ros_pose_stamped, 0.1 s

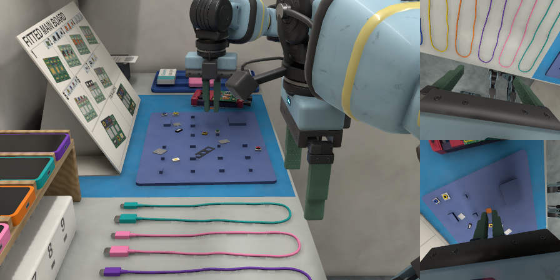R 495 -287 55, -1 0 -100, -99 15 1, 10. L 405 226 142, 0 0 -100, 0 -100 0, 110. Base. Camera 537 722 426, -3 -91 -41, -100 4 0
right_pose: {position: {x: 0.4953, y: -0.2874, z: 0.0547}, orientation: {x: 0.651, y: -0.759, z: -0.002, w: 0.002}}
right_gripper: {position: 0.0101}
left_pose: {position: {x: 0.4046, y: 0.2258, z: 0.1418}, orientation: {x: 1.000, y: 0.000, z: 0.000, w: 0.001}}
left_gripper: {position: 0.1100}
base: {forward: 0.0000, left: 0.0000, turn_left: 0.000}

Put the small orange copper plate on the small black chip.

right_pose: {position: {x: 0.4792, y: -0.3434, z: 0.0547}, orientation: {x: 0.638, y: -0.770, z: -0.002, w: 0.007}}
right_gripper: {position: 0.0078}
left_pose: {position: {x: 0.4045, y: 0.2258, z: 0.1415}, orientation: {x: 1.000, y: 0.000, z: 0.000, w: 0.001}}
base: {forward: 0.0002, left: 0.0000, turn_left: 0.000}
